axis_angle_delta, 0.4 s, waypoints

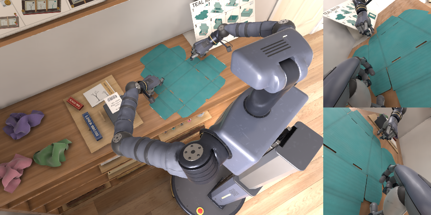R 511 -347 15, 23 15 -96, 23 95 20, 30, tips 16 15 107, 16 78 108, 6 43 74, -10 40 66, -22 39 60. L 528 -34 14, 1 -21 -98, -4 98 -21, 31, tips 16 -15 107, 16 -78 108, 6 -44 74, -10 -41 66, -22 -40 60. Base. Camera 20 421 1171, 32 -31 -90, -71 -70 -1

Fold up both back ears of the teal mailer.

right position: 0.0 0.0 -0.7; gripper: 3.0; thumb: 0.0 0.0 0.0; index: 0.0 0.0 0.0; middle: 0.0 0.0 0.0; ring: 0.0 0.0 0.0; little: 0.0 0.0 -0.1
left position: 0.1 0.0 -0.6; gripper: 3.1; thumb: 0.0 0.0 0.0; index: 0.0 0.0 0.0; middle: 0.1 0.0 0.0; little: 0.0 0.1 0.0
base: 0.0 0.0 0.0
